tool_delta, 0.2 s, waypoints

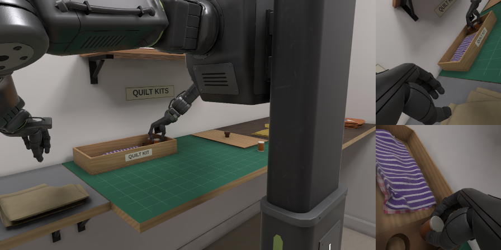R -148 285 1135, -13 99 3, -96 -13 25, 21, tips 13 22 105, 20 55 106, 5 56 105, -8 35 48, -18 34 44. L -373 185 621, -6 96 29, 17 30 -94, 22, tips 13 -22 104, 18 -56 105, 3 -57 105, -10 -57 102, -24 -59 92. Base. Camera 336, 0 19 98, 100 2 0

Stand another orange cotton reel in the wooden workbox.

R500500505500500500485t501515495i499492498m500493498r500500500l500500500 L500500500500500500501t500501500m500500500r500501500l500500500 B500500500
